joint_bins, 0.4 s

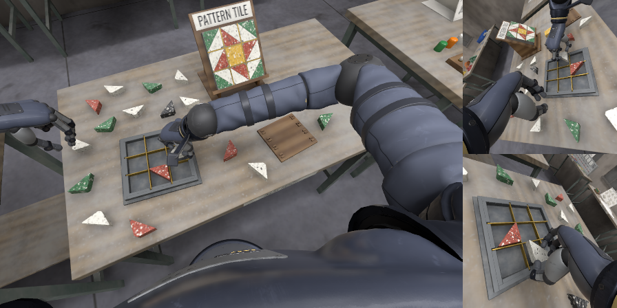R joints 72 22 -101 105 40 -51 52, 458 61 50, 0 0 -100, 67 75 0, 18, tips 17 24 107, 17 69 108, 6 45 63, -10 42 56, -22 42 51. L joints 72 79 -76 112 106 -56 -34, 460 300 189, 0 0 -100, -50 86 0, 12, tips 16 -34 124, 24 -60 126, 7 -60 125, -10 -40 66, -21 -39 60. Torso joints 778. Base. Camera 114 -16 611, 47 -12 -88, -24 -97 0

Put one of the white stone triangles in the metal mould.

126 130 129 121 138 140 121 7 128 128 128 128 128 128 128 128 128 128 128 128 128 128 128 128 128 128 128 128 128 128 31 128 128 128 128 128 128 128 128 128 128 128 128 128 128 128 128 128 128 128
